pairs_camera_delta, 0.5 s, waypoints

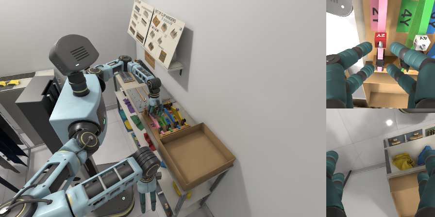R -66 321 622, -7 74 67, -20 -67 71, 112, tips 19 -66 131, 19 66 131, -19 66 131, -19 -66 131. L -48 44 1073, 3 89 45, 87 -25 44, 23, tips 19 20 131, 19 -19 131, -19 -17 131, -19 17 131. Base. Camera 874, 7 -74 -67

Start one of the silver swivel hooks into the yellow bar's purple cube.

R: position x=+0 y=+0 z=+0 rotation rx=+0.0 ry=+0.1 rz=-0.1 | L: position x=-48 y=-57 z=+49 rotation rx=+6.1 ry=-0.4 rz=+2.3 grip=-23 thumb thumb_x=+0 thumb_y=-10 thumb_z=-2 index index_x=+0 index_y=+12 index_z=-4 middle middle_x=+0 middle_y=+11 middle_z=-4 ring ring_x=+0 ring_y=-11 ring_z=-4 | base forward=+0 left=+0 turn_left=+0.0
